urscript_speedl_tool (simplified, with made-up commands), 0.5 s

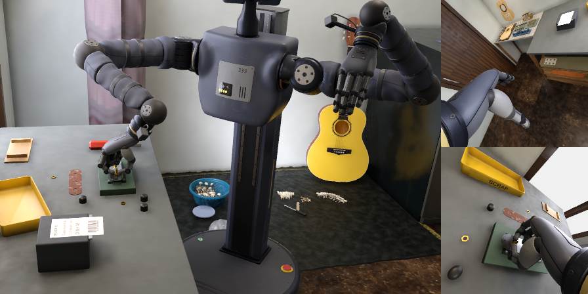R -258 704 1366, 0 100 0, -100 0 -2, 2, tips 17 34 106, 19 57 108, 7 45 63, -10 43 56, -22 42 51. L 326 394 1217, 0 100 0, 45 0 89, 96, tips 15 12 123, 21 -106 124, 4 -106 125, -13 -107 122, -28 -104 102. Camera 740, 2 40 92, 100 -6 0

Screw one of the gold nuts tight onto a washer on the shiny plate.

right: speedl(in_tool([0.003, 0.002, 0.000, 0.01, -0.01, -1.72]), a=5)
right: rq_move(238)
right: set_thumb([0.000, -0.003, 0.000])
right: set_index([-0.002, 0.008, 0.000])
right: set_middle([0.000, -0.001, 0.011])
right: set_ring([0.001, -0.002, 0.007])
right: set_little([0.001, -0.003, 0.007])
left: speedl(in_tool([0.000, 0.000, 0.000, 0.00, 0.00, 0.00]), a=5)
left: rq_move(0)
left: set_thumb([0.000, 0.000, 0.000])
left: set_index([0.000, 0.000, 0.000])
left: set_middle([0.000, 0.000, 0.000])
left: set_ring([0.000, 0.000, 0.000])
left: set_little([0.000, 0.000, 0.000])
